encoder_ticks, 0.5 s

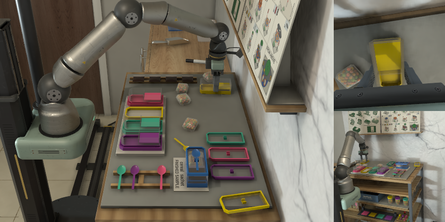R joints -13 42 6 72 -5 66 22, 642 176 39, 0 0 -100, -5 -100 0, 57. Torso joints 418. Base. Camera 458 -1236 799, -1 85 -53, 100 1 0
1904,2530,2121,2865,1991,2800,2302,57,418,0,0,2048

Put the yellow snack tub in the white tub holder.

1894,2450,2111,2913,1974,2749,2315,55,418,0,0,2048
